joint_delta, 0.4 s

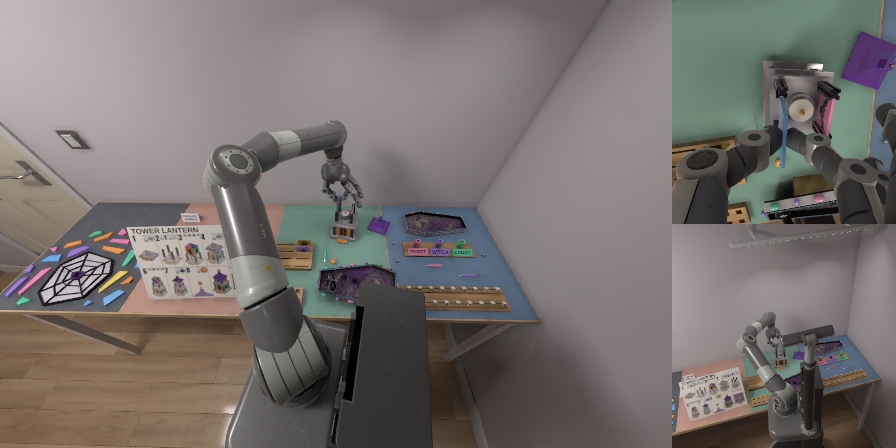R joints 47 59 -67 80 24 88 39, 100 -637 218, -9 0 -100, -100 -1 9, 0, tips 0 -13 175, 30 94 176, 0 9 178, -30 94 176. Torso joints 814. Base. Head -78 48. Camera -43 79 859, 14 -65 -74, -98 -21 0

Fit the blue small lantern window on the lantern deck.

R497506499503505493507500t500510496i500500500m500483492r500500500
